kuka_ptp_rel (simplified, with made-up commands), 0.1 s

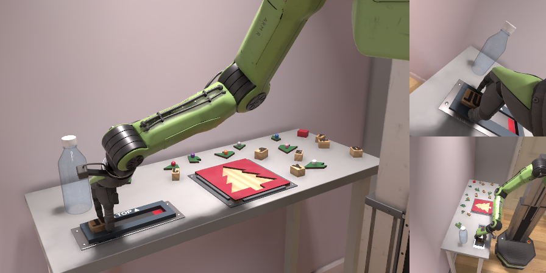R joints -11 37 89 -80 103, 342 -501 32, 7 0 -100, -8 -100 -1, 31, tips 15 15 124, 15 78 126, 6 43 74, -10 40 66. Torso joints 887. Base. Camera 601 273 491, -54 -78 -33, -82 58 -3

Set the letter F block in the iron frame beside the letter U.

PTP_REL {A1 -0.31, A2 0.49, A3 1.11, A4 -0.75, A5 -0.24}
GRIP(31.5)
